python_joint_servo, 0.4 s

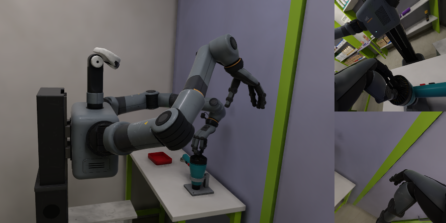R joints 91 85 -42 105 92 -98 43, 540 -276 524, 0 0 -100, 100 0 0, 96, tips 17 -13 122, 29 106 123, 6 107 125, -18 107 121. L joints 89 43 -74 70 132 -102 -103, 560 89 212, 0 -1 -100, 89 46 0, 25, tips 16 -25 124, 25 -67 125, 6 -67 125, -13 -40 67. Torso joints 613. Base. Camera -50 -1192 717, 31 92 -22, 95 -31 6
right.servo_j([1.580, 1.483, -0.735, 1.840, 1.602, -1.709, 0.759])
right.gripper.move(0.096)
right.move_thumb(0.017, -0.013, 0.122)
right.move_index(0.029, 0.106, 0.123)
right.move_middle(0.006, 0.107, 0.125)
right.move_ring(-0.018, 0.107, 0.121)
left.servo_j([1.548, 0.746, -1.288, 1.223, 2.305, -1.777, -1.790])
left.gripper.move(0.025)
left.move_thumb(0.016, -0.025, 0.124)
left.move_index(0.025, -0.067, 0.125)
left.move_middle(0.006, -0.067, 0.125)
left.move_ring(-0.013, -0.040, 0.067)
torso.move(0.613)
base.move(0.000, 0.000, 0.000)

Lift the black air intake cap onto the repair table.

right.servo_j([1.580, 1.482, -0.735, 1.840, 1.602, -1.710, 0.760])
left.servo_j([1.549, 0.749, -1.290, 1.230, 2.299, -1.772, -1.786])
left.gripper.move(0.008)
left.move_thumb(0.020, -0.058, 0.110)
left.move_index(0.024, -0.049, 0.119)
left.move_middle(0.006, -0.052, 0.118)
left.move_ring(-0.013, -0.040, 0.065)
base.move(0.000, 0.000, 0.001)
